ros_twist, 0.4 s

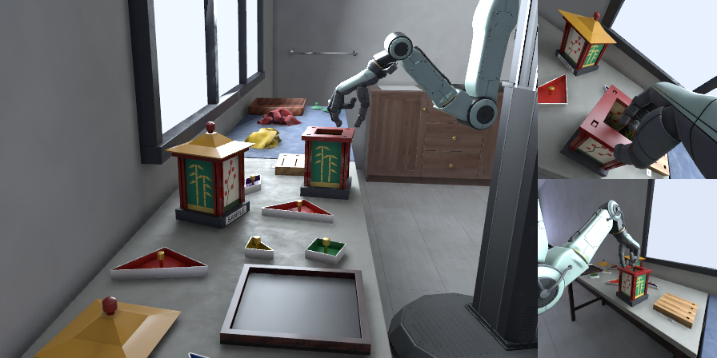R 498 -21 232, 3 -3 -100, 93 -36 4, 36, tips 19 28 149, 31 83 150, 8 84 150, -13 48 80. Base. Camera 943 1405 515, -13 -94 -30, -99 14 0

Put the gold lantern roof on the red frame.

twist: {linear: {x: 0.000, y: 0.000, z: 0.017}, angular: {x: 0.00, y: 0.00, z: 0.00}}
gripper: {position: 0.036}
thumb: {thumb_x: 0.000, thumb_y: 0.000, thumb_z: 0.000}
index: {index_x: 0.000, index_y: 0.000, index_z: 0.000}
middle: {middle_x: 0.000, middle_y: 0.000, middle_z: 0.000}
ring: {ring_x: 0.000, ring_y: 0.000, ring_z: 0.000}
cmd_vel: {linear: {x: 0.000, y: 0.000}, angular: {z: 0.000}}
